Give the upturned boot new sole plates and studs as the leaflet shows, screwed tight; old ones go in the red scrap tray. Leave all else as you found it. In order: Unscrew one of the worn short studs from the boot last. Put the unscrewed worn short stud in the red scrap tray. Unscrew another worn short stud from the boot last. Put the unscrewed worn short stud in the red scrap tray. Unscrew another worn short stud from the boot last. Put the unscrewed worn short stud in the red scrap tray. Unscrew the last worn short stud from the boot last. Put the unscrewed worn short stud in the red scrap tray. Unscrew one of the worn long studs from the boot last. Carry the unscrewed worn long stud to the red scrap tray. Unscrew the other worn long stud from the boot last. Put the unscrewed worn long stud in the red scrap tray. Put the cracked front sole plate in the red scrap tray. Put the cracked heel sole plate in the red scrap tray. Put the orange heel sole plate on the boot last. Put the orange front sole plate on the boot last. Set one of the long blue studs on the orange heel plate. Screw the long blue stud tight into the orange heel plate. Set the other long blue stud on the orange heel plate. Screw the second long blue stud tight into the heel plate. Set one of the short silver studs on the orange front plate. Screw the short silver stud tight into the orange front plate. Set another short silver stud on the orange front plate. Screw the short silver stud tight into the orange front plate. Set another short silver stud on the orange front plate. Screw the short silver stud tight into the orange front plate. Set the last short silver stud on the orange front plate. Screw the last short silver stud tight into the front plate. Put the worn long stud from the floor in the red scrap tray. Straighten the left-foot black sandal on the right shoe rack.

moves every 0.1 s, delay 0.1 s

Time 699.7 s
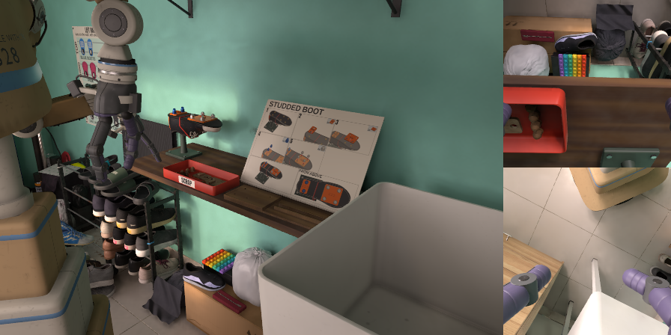C520 R442560409487599497527506596060t500461646i500538647e442479361 L411608569519595525420500560126t500575646i500427647e339567528

B501517509
B501529515
B501540521
B501551527
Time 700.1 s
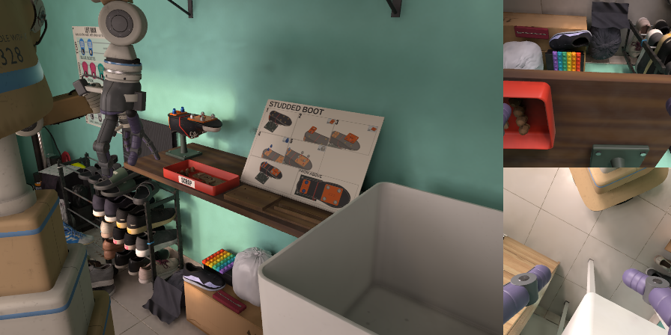C520 R443560417487599497525506597060t500461646i500538647e443479370 L407607576518595526418500558126t500575646i500427647e336567534

B502557530
B502562532
B501565534
B501565535
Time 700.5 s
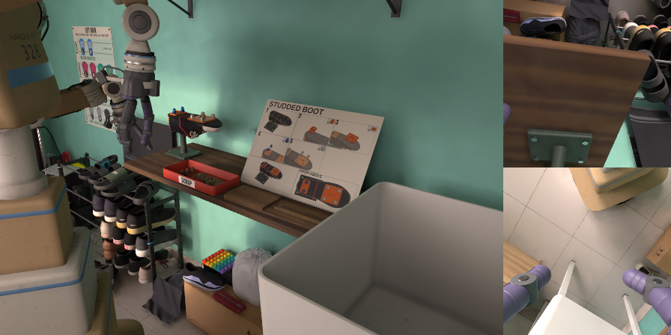C520 R442560448488599496517506598060t500461646i500538647e447479401 L393608604516595527414500550126t500575646i500427647e326567556

B501563533
B501557530
B501552527
B501541521
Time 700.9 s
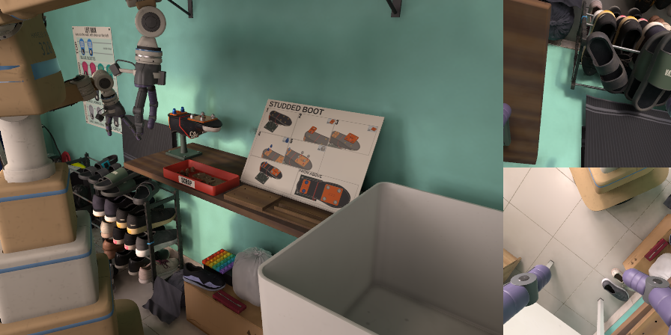C520 R438560483488599495507506600060t500461646i500538647e447479435 L374608633513595528409500542126t500575646i500427647e312567578

B501530516
B501518510
hold
hold
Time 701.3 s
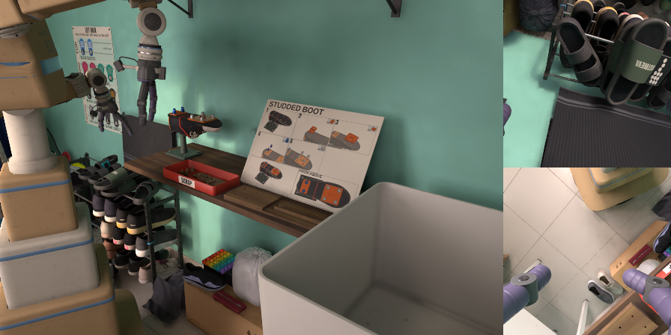C520 R434560501488599494502506600060t500461646i500538647e446479453 L363608647512595529407500537126t500575646i500427647e303567589

R500499498
hold
hold
hold
